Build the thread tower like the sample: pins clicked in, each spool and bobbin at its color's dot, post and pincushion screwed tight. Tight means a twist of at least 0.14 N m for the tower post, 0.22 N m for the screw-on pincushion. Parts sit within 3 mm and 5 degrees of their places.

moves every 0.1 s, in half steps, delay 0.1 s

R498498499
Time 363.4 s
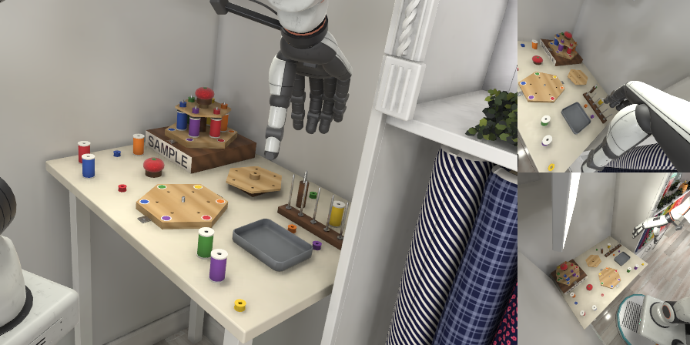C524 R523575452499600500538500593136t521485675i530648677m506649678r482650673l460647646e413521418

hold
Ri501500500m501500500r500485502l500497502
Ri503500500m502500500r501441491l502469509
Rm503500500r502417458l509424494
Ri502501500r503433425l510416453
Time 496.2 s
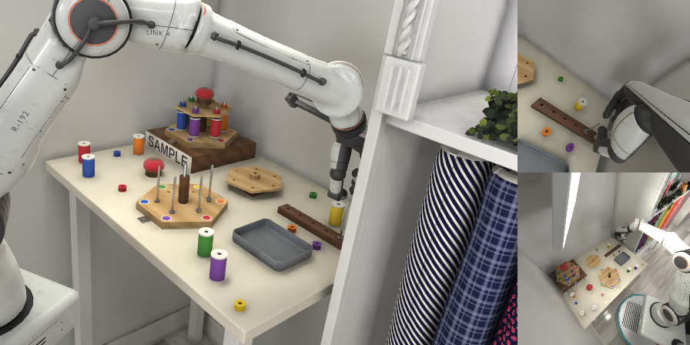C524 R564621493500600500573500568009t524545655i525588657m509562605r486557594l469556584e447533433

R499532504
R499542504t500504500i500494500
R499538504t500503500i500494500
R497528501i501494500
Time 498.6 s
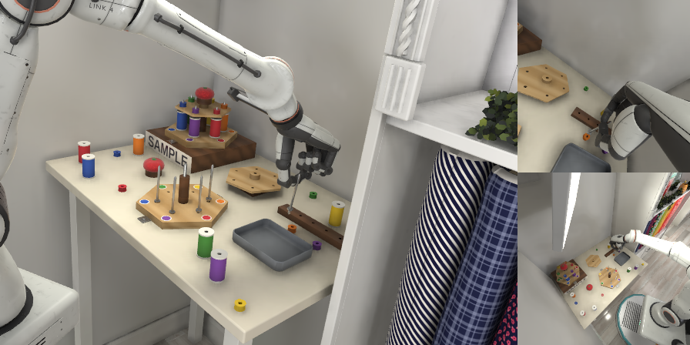C524 R532622508504600503574495567000t524554654i527575657m509564590r486560581l469559573e422523430

R400486543503498499500m500500499
R400486543t501507497i501493496
R400486543503500499500
R400486543503500499500
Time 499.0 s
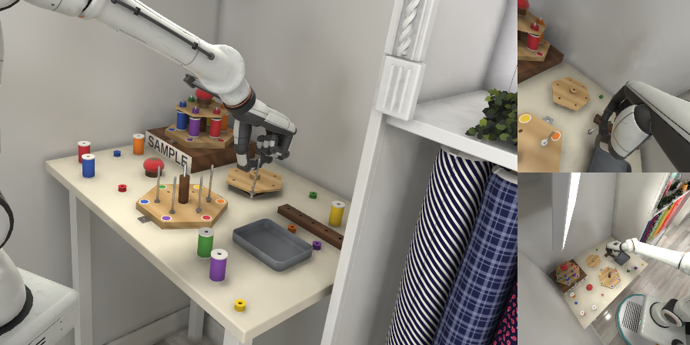C524 R513620516506600505573493568000t524554655i527575657m509564589r486561580l469559573e412521426

R400488543
R404494543502498501500
R414504539504498501500
R427516531504500501500
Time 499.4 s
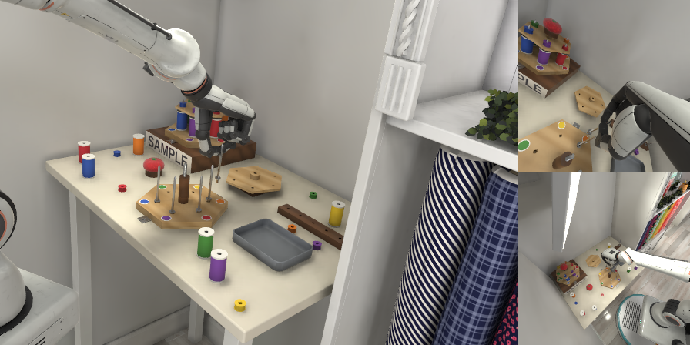C524 R491617526508599506573490568000t524554655i526575657m509564589r486561580l469559573e403520420

R449526521
R465534516
R483532507
R493524502
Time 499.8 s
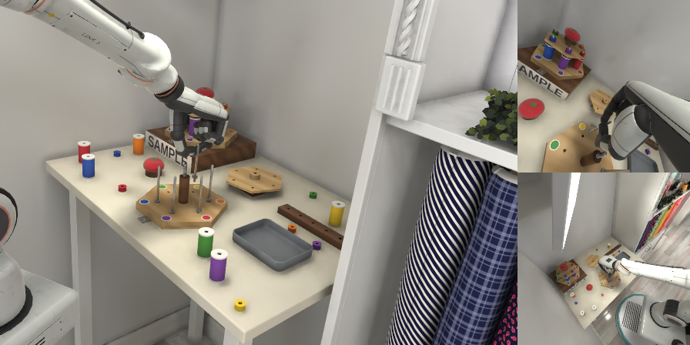C524 R479623531509599507573489567000t524554655i526575657m509564589r486561580l469559573e403520420

R498512499
hold
hold
hold
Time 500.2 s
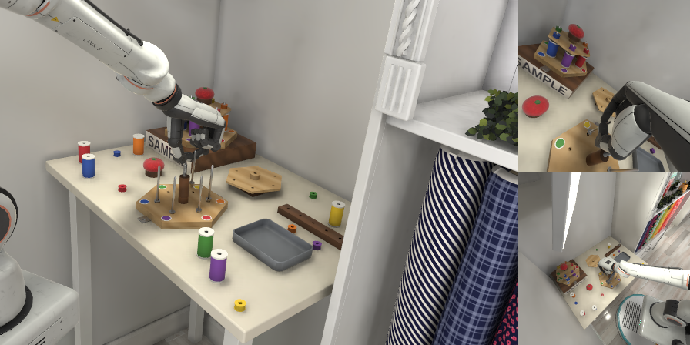C524 R478626531508599507573489567000t524554655i526575657m509564589r486561580l469559573e404520420

hold
R503500499
hold
R503500499
hold
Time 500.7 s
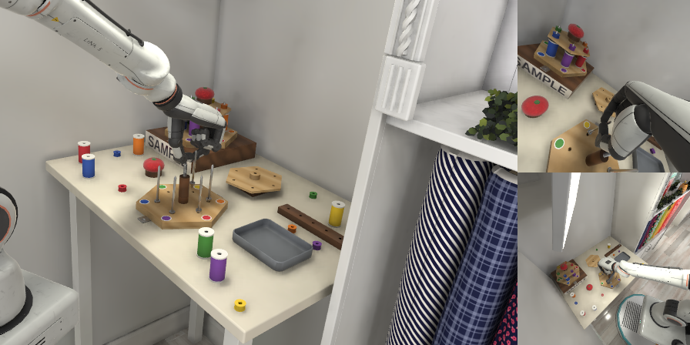C524 R479626531508599508573489567000t524554655i526575657m509564589r486561580l469559573e404520420

hold
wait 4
R503502503490500499500
R506506506482500496500
R504508506486500498500
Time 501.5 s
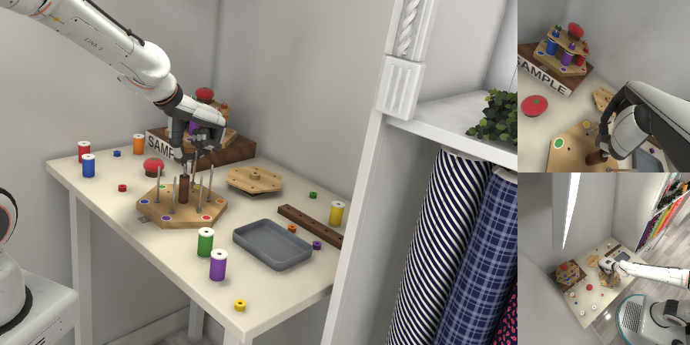C524 R479626531508600505573491567000t524554655i526575657m509564589r486561580l469559573e404520422

R499508502
R500506500
R501508498
R501508498
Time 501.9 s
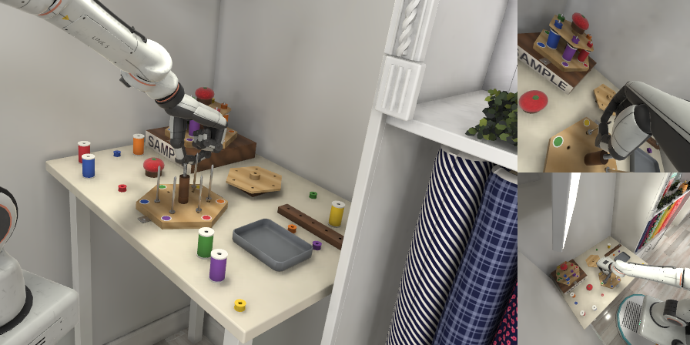C524 R480628532509600499573494568000t524554655i526575657m509564589r486561580l469559573e406520425

R499510497
hold
hold
hold
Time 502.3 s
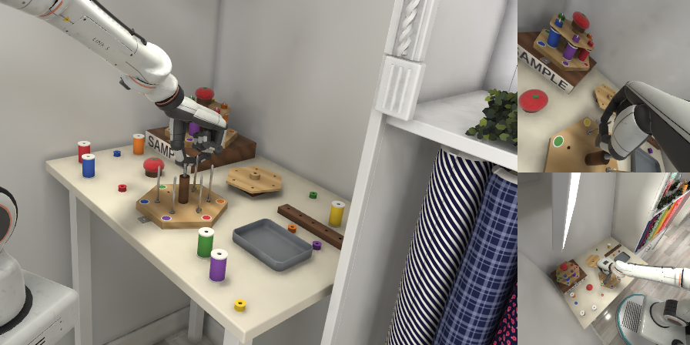C524 R480629532510600499573494568000t524554654i526575657m509564589r486561580l469559573e406520425

R501498498
R501490498
R501482498
R500482500
R500488500
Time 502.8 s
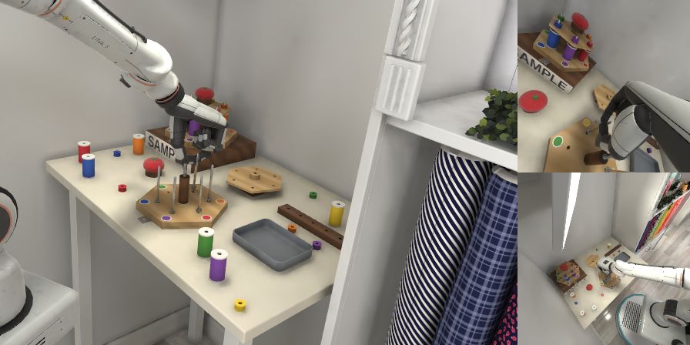C524 R480628532509600499573494568000t524554655i526575657m509564589r486561580l469559573e406520425

hold
hold
R499498497
hold
hold
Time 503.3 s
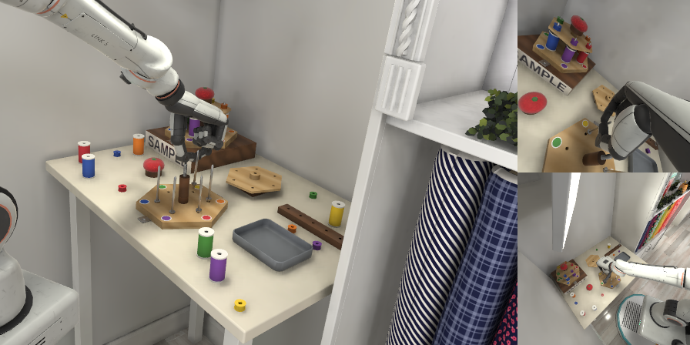C524 R480626532509600499573494568000t524554655i526575657m509564589r486561580l469559573e406520424

hold
R502502501499498502500
R504506501
R503506499497500501500
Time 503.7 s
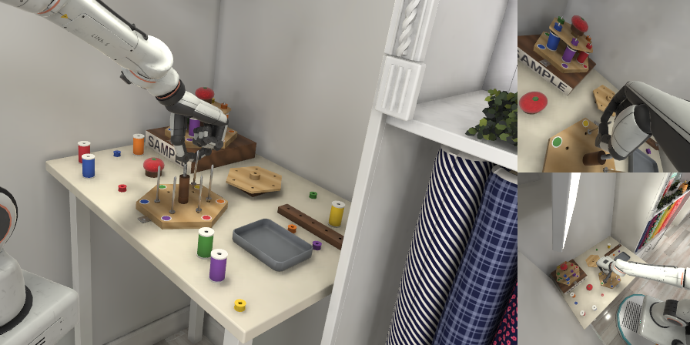C524 R480627532509600498573495569000t524554655i526575657m509564589r486561580l469559573e406520425

R501506498
R501506498
R501508498
R499510497
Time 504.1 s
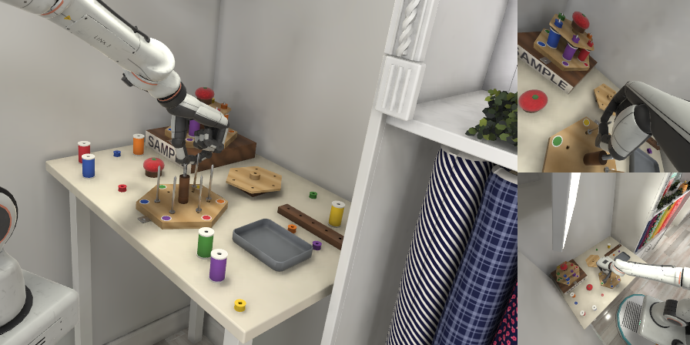C524 R480629532508600497573496568000t524554655i526575657m509564589r486561580l469559573e407520426

R498510499
hold
hold
hold
R501498498
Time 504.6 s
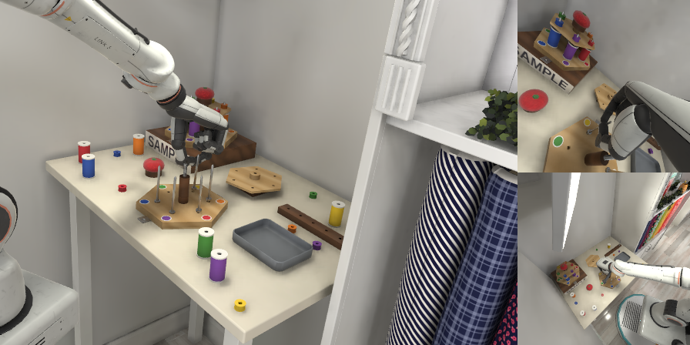C524 R480629532508600498573495568000t524554654i526575657m509564589r486561580l469559573e407520426

R501488496
R501482498
R501482498
R500488500
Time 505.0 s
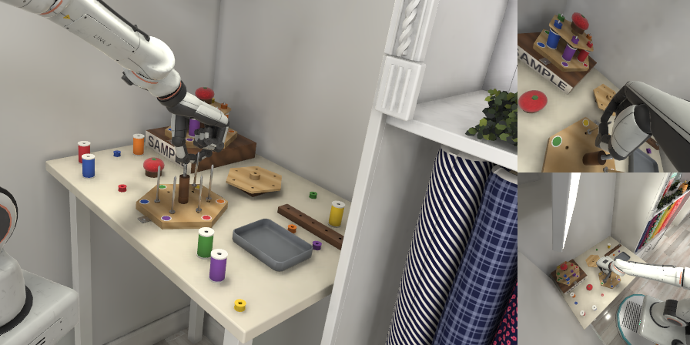C524 R480627532508600497573496568000t524554655i526575657m509564589r486561580l469559573e406520425

hold
hold
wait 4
R501504498
R501508498499500502500
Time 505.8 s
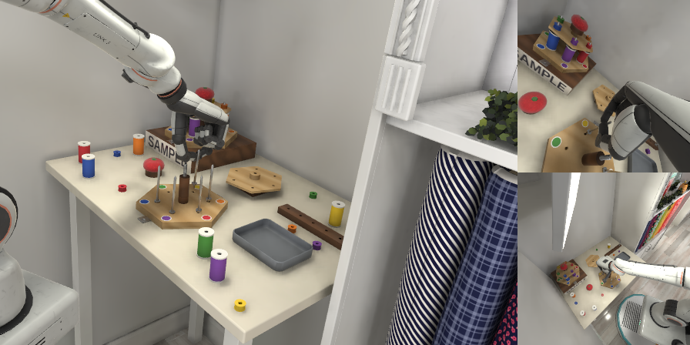C524 R480626532508600497573496568000t524554655i526575657m509564589r486561580l469559573e406520425

R501510498
R500506500
R499506497
R499508497
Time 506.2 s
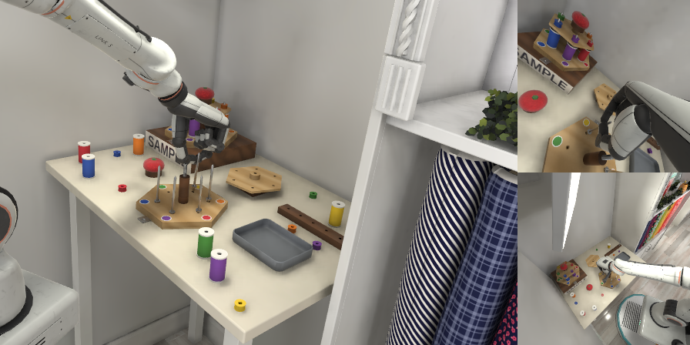C524 R480628532507600497573497568000t524554655i526575657m509564589r486561580l469559573e407520426

R501510498
R500510500
hold
hold
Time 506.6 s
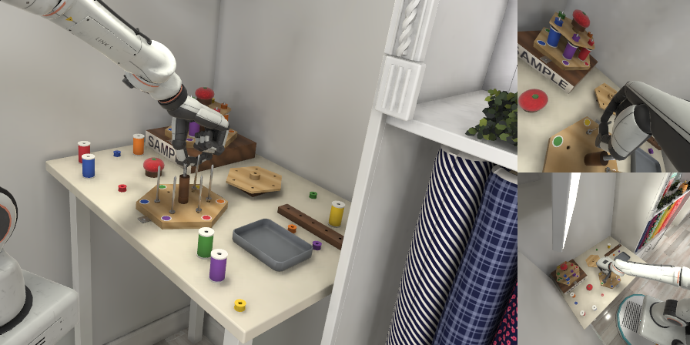C524 R480630532508600497573496568000t524554654i526575656m509564589r486561580l469559573e407521427

hold
R499498497
R499488496
R501482498
R501482498
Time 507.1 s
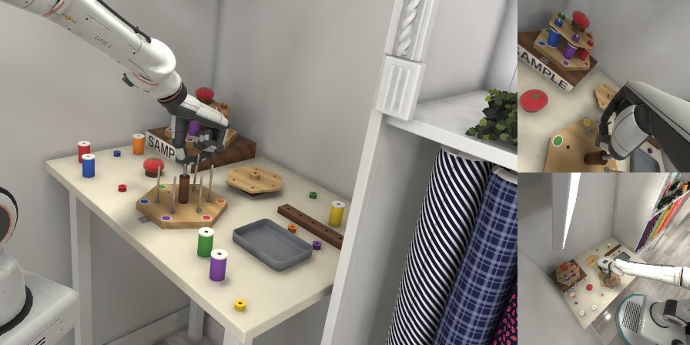C524 R480628532507600497573497568000t524554655i526575657m509564589r486561580l469559573e407521426

R500488500
hold
hold
hold
hold
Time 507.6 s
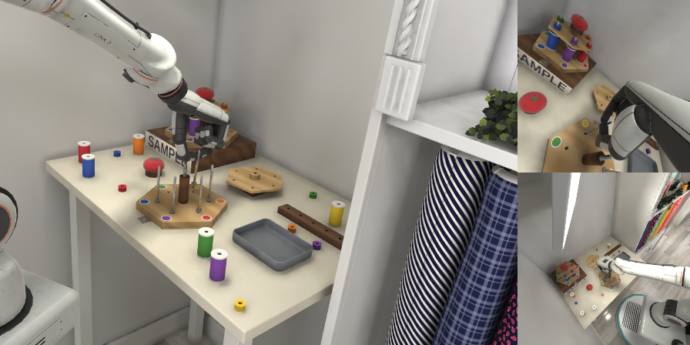C524 R480626532507600497573497568000t524554655i526575657m509564589r486561580l469559573e406520425

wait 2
R494502498499500491500
R488504498497500484500
R489504501497500489500
R496506501
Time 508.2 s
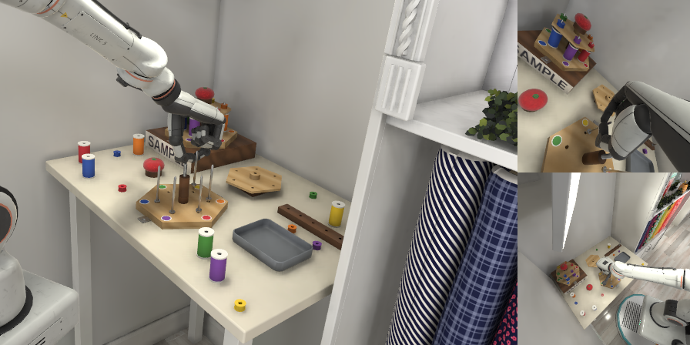C524 R479627532514599496573492568000t524554655i526575657m509564589r486561580l469559573e406520425

R500508500
R501510498
R501510498
R501510498
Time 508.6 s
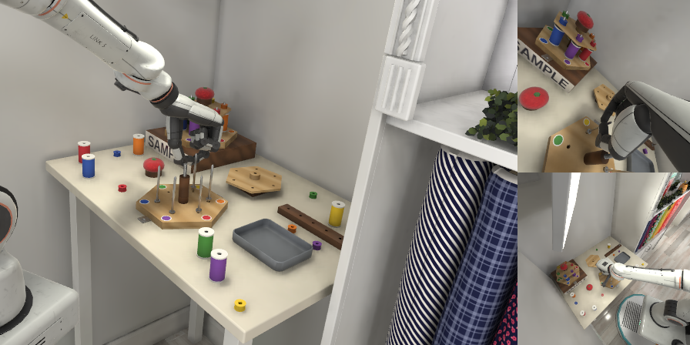C524 R479629532515599496572492568000t524554655i526575657m509564589r486561580l469559573e406520426

Rt503507497
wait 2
R499506497t503510496i502490495
R499508497t503511495i502489494
R499512497
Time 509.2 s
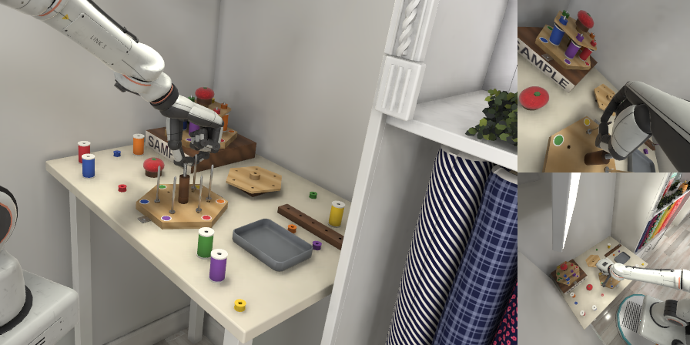C524 R479629532515599496572492568000t524554654i527575657m509564589r486561580l469559573e406520426

R499514497
R499516496
R499514496
R499514496
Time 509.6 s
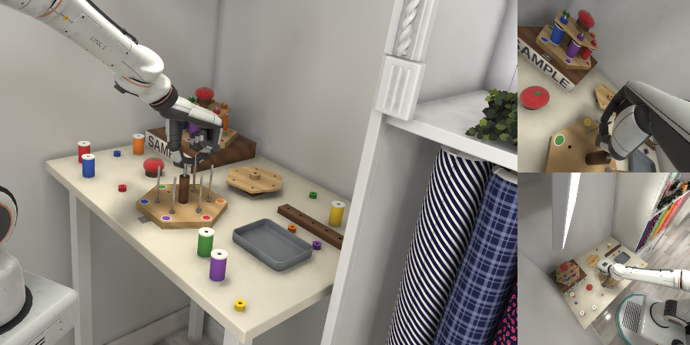C524 R479630532515599496572492568000t524554654i526575656m509564589r486561580l469559573e406520426

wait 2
R499516496t504517492i503484490m500500501
R499518496t505523488i504479486
R499522496i504478486
R499510497t503520488m500500499
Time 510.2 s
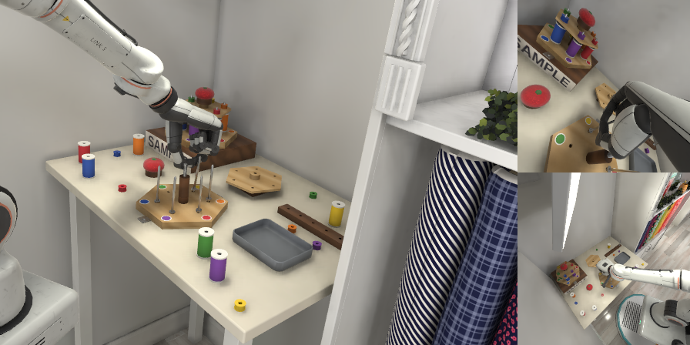C524 R479632532515599495572492568000t524557653i528571654m509564590r486561580l469559573e407521427

R497510497t503521488
R499508497
hold
R501500498
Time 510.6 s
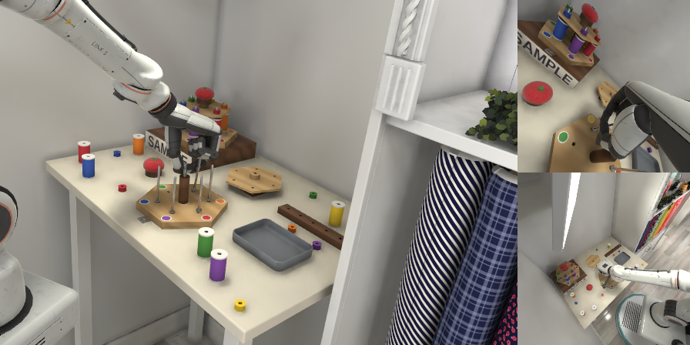C524 R478634532515599495572492568000t524557653i528571655m509564589r486561580l469559573e407521428

Rt503519489i503483489m500501498r499501498l500501498
Rt503514492i503488492m500501496r499501497l500501497
Rt502511493i502491494m500501497l500501498
Rt502504496i502498497m500499502r500499502l501499502
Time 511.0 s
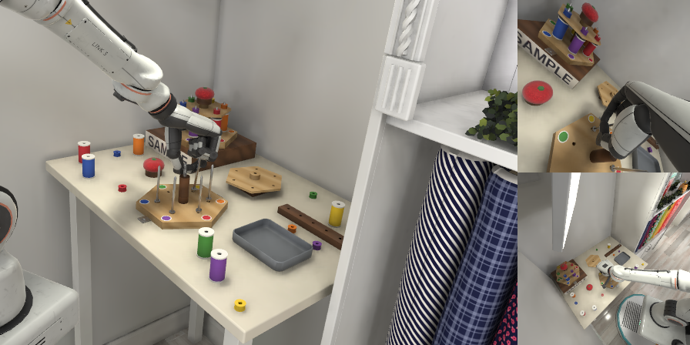C524 R478635532515599495572492568000t524557653i528571655m509565586r485561577l468561570e407521428

R500494500t500492500i499511501m500495509r501498506l501498505
R498488499t499484502i495520503m499499513r501497511l502494509
R498484499t499484503i497519503m499500516r500498508l501497507
R501480498502500507500t500492501i497510501m500501512
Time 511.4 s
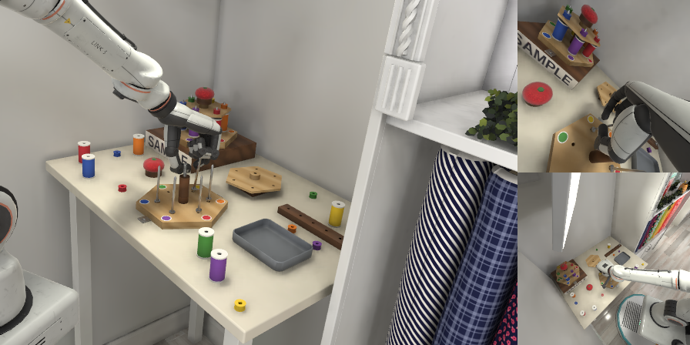C524 R478633532515599495572492569012t524543654i527590657m509562600r486558587l469555579e407521427

R503480497505502516500i498502500m500500505r500500503l501500502
R505488497506502521500t500501500i499499500m500500503r500500503l501500502
R505496497506500519500m500500501r500500503l501500502
R503498499505500512500r499500503l500500503
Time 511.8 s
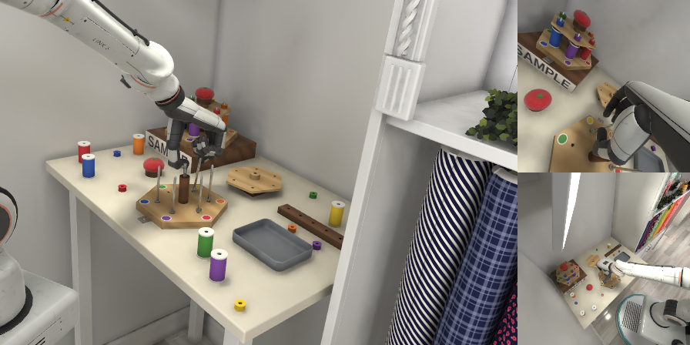C524 R478630532504600498573498568014t524542654i525592657m509562606r486558590l470556581e407520426

Rt500501500i499499500
Rm500500499r500499502
Rl501500501
R501498498t500501500
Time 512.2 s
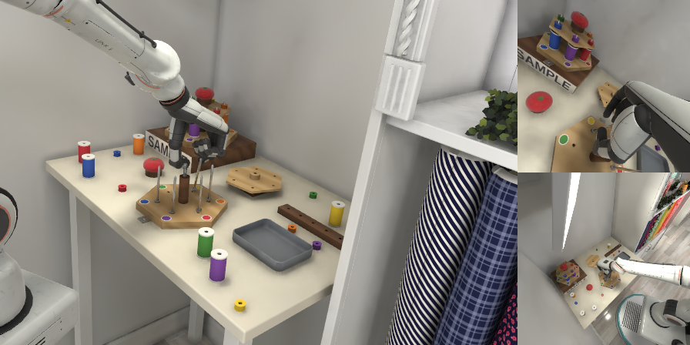C524 R478630532500600500574500568013t524542654i524591657m509562606r486557593l469556584e407520426

R503490497
R507484492
R515486486
R521494481
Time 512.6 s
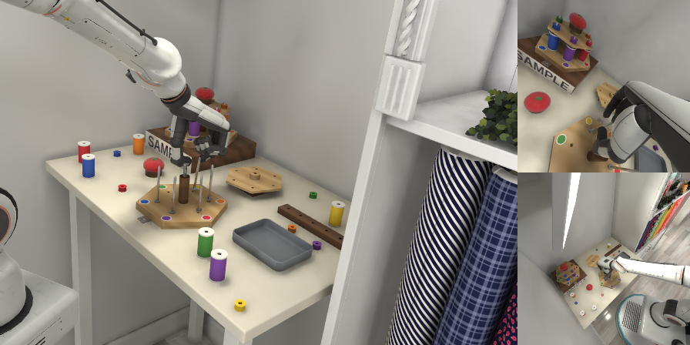C524 R480628530500600500574500568012t524543654i524591657m509562605r486557594l470555585e407520425

R518506485
R511514491
hold
R504506495t497501500
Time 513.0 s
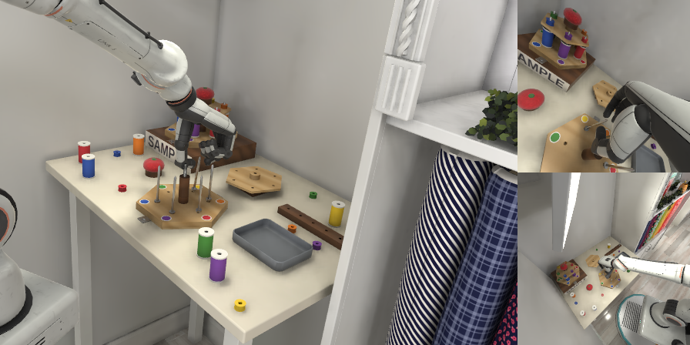C524 R482629529500600500574500567013t527543655i524591657m509562605r486557594l470555585e407520425

R501504496t496502500
R501504496
Rt496503500i500498500
R501504498t497505500i500496500
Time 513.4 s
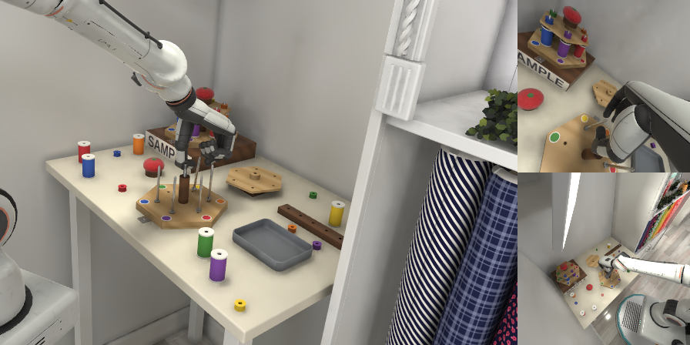C524 R482629529500600499574500567012t527543655i524591657m509562605r486557594l470555585e407520425

hold
R501504498i500496500
Rt497503499i501496499
R501502498t497503499i501496499
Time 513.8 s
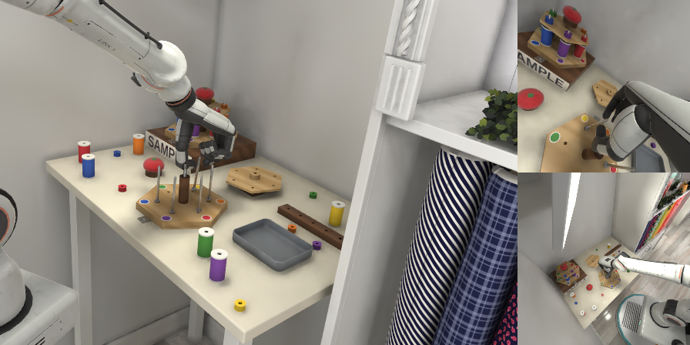C524 R482630529500600499574500567006t528547655i525586657m509562605r486557594l470555585e407520425

Rt497503500i501496500
Rt497503500i500497500
Rt497504499i500497500
Rt497504499i500496500
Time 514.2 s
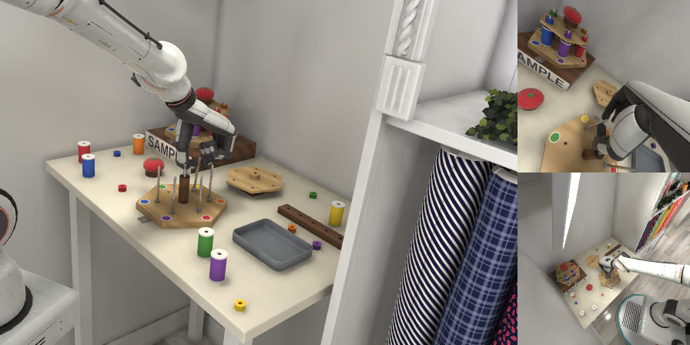C524 R482630529500600499574500567001t528550655i526582657m509562605r486557594l470555585e407520425

Rt497504500
Rt497503500i500496500
Rt497504500i500496500
Rt497504500i501496500
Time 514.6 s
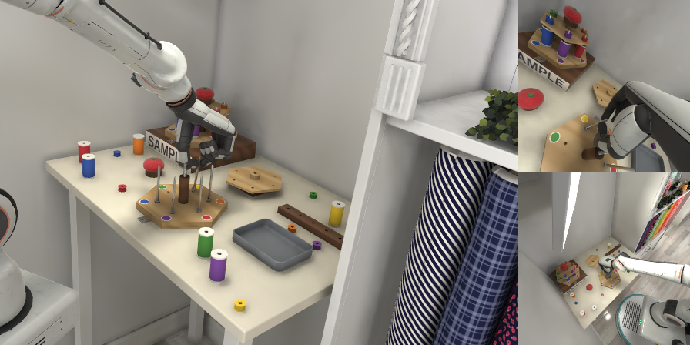C524 R482630529500600499574500567000t527554655i526578657m509562605r486557594l470555585e407520425

Rt497500499i500499499
R498502499t498502498i501497497m500500498r500501497l500500498
R493502502500500500500t499504497i501494496m500500495r500500496l501500496
R490502505t499505497i501493496r500500496l501501496
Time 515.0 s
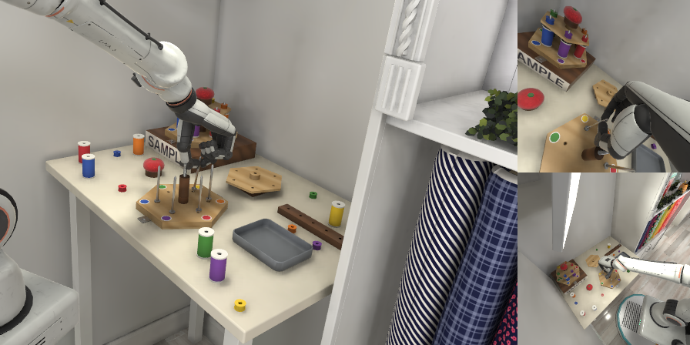C524 R482630529500600499574500567000t526555654i526578657m509562604r486557592l470556583e407520426

R487500506i501494497m500500495r500500496l501501496
R490500505t500504499i501495498m500500496r500500496l501501496
R493500502t500501500i500497500m500500496r500501496
R497500501i500497499m500500496r500501496l500501497
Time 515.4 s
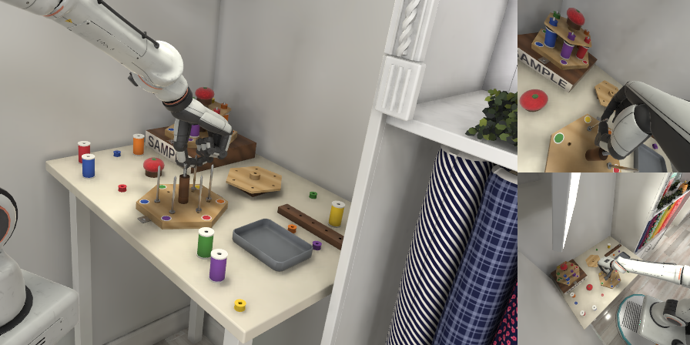C524 R480630530500600499574500567000t526555654i526577656m509562597r486557586l470557577e407520426

Rt500502499m500500496r500501497l500501497
Rt501504498m500501496r499501497
Ri501496498m500501497r499501497l500501498
Rt501507497i501494497m500501498r499502498
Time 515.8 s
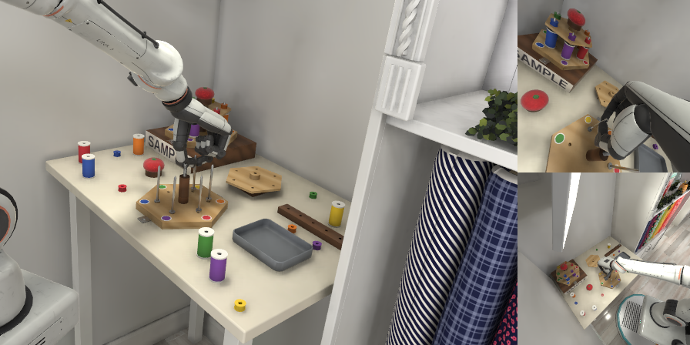C524 R480630530500600499574500567000t526554654i526577656m509563592r486558583l470558575e407520426

R498502499t501510495i502491495
R498504499t501510495i502490495m500501499r500502498
R499508497t501511495i502489494m500501499l500501499
R499512496t501513494i502487493
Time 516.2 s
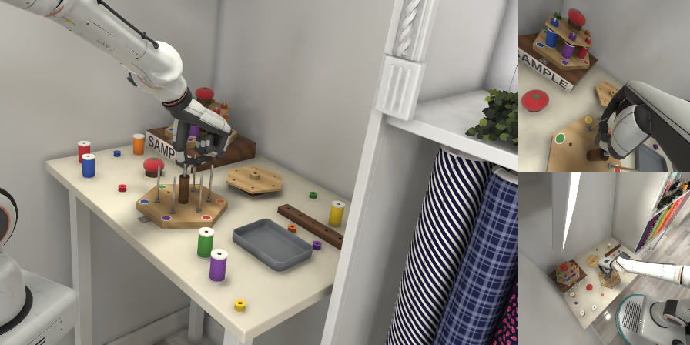C524 R480630531500600500574500567000t526556653i526576655m509564590r486561580l469559573e407520426

R497516495t502516493i503485492m500500499
R497520495t503518491i504483490
R497524495t503520490i504481489
R496528494t503523488i504479487
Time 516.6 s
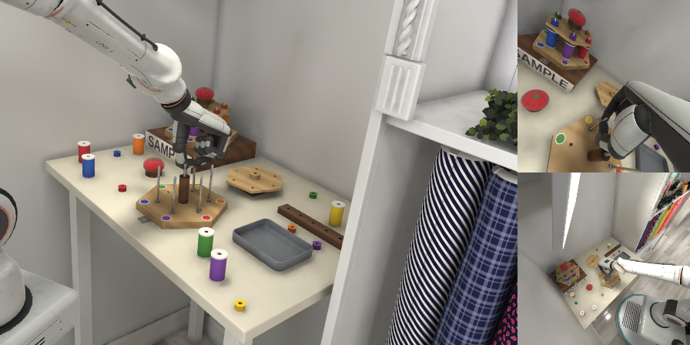C524 R480631531501600501574499567000t526556653i527576655m509564589r486561580l469560573e407520426

Rt502522488
hold
Ri504478487
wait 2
R501512496
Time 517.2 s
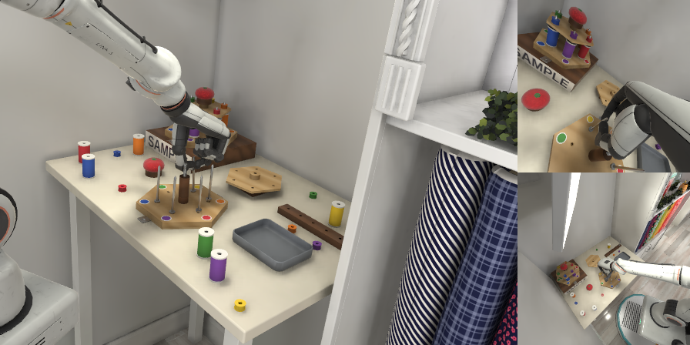C524 R479632531501600501574499567000t525556653i527576655m509564589r486561580l469560573e408521426

R503506497
hold
R501506498
hold
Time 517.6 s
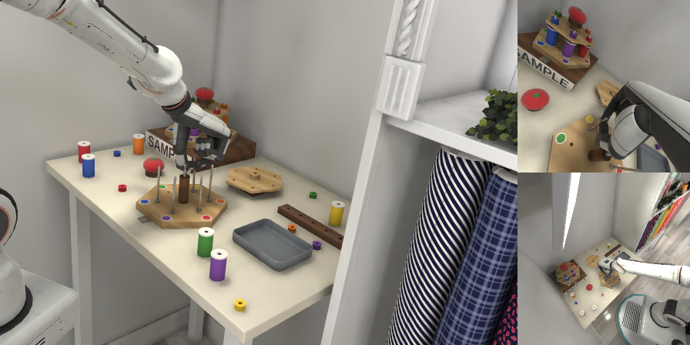C524 R480632531500600500574500567000t525556653i527575655m509564589r486561580l469560573e408521427

hold
R499500496t502519490i504482489
R499496496t502515492i503485491
R501494498t502513494i503487493
Rt501509496i502490495m500501499r500501498l500500499
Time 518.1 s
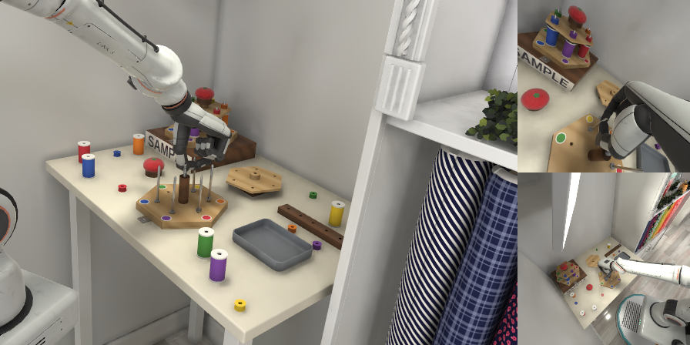C524 R480632530500600500574500567000t525556653i527576656m509564589r486561580l469560573e408521426

Rt500505498i499494497m500501498
Rt500504498i497495497m500500499
R499498497t500503498i499497498r499500500
hold
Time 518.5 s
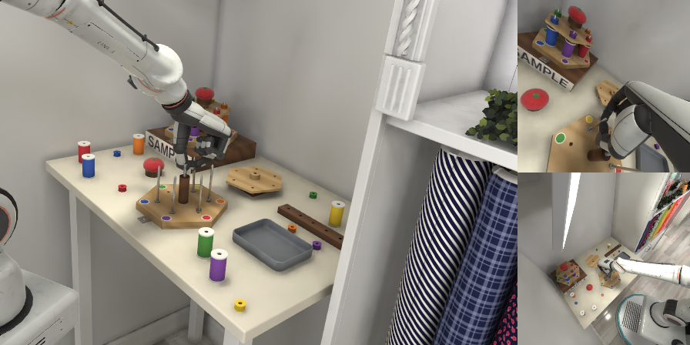C524 R480632531500600499574500567000t525556654i527576656m509565588r486561578l468560571e408521426

R501498498m500500501
R506500496t501503499
R506500496t501504499
hold
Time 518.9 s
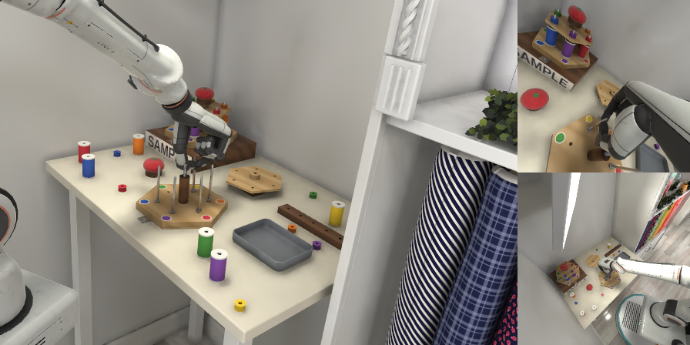C524 R480632530500600499574500567000t525555654i526576656m509564588r485561578l468560572e408521426

hold
R501500498t500502499i500498499
R501502498t500499500i500499500
Ri500501500
Rt500498500i500502500
Rt500498500i500503500
Rt500497500i499503500
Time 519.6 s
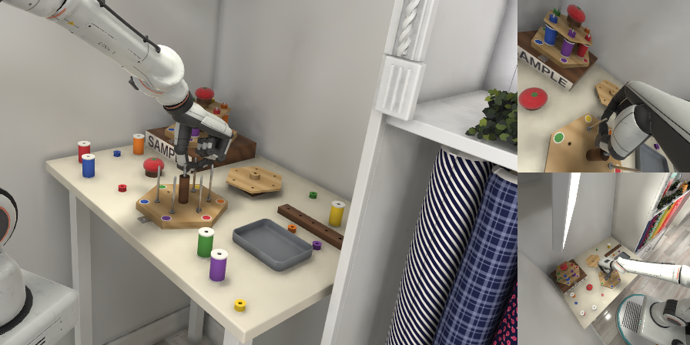C524 R481632530500600499574500567000t525553654i526578656m509564589r485561578l468560572e408521427

Rt500492500i499509500m500498506r500498505l501498505
Rt500494500m500497510l501498504
R500484500t500496500i499506500m500497511r500497509l501499506
R501464498m499500509r500499505l502496505
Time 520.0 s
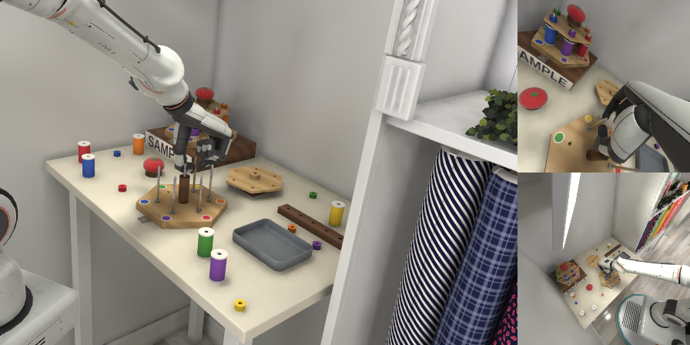C524 R481632530500600499574500567006t525547654i525586656m509562595r485559583l468558575e408521427

R506442496m499500503l502497505
R515426492m500500503r500500503l501499505
R543440478498500499500m500501503l500501504
R576470461495498496500m500501503r500500503l500500502
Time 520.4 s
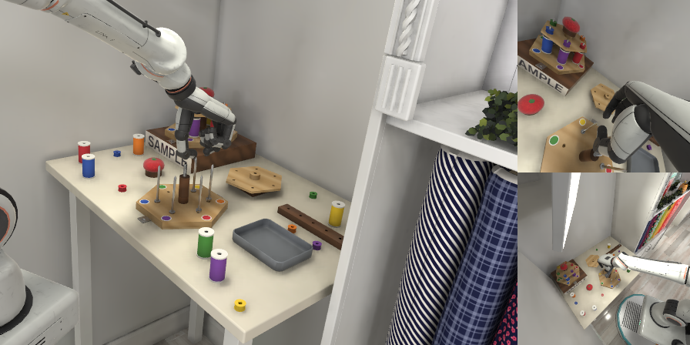C524 R483619529501600500574500567008t525545654i525588656m509561603r486558590l470555583e405520422

R595494453494496494500r500500503l501500501
R598500452493494489500l501500501
R598500450490492486500r500499502
R596500451490492486500
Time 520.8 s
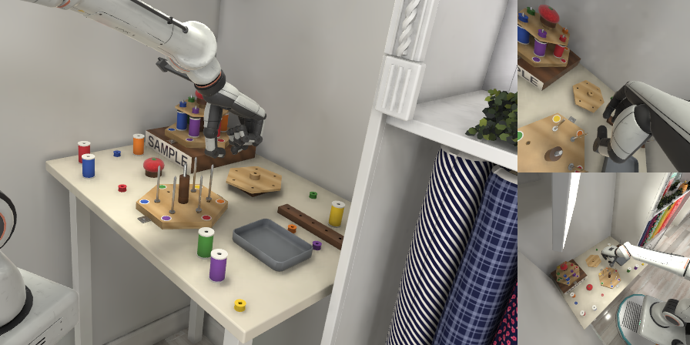C524 R501617520505600496572500570008t525546654i525588656m509562605r486558593l470555584e409520425

R598500452490494486500
R598500452488494486500
R596502451488494486500
R596502451490494486500
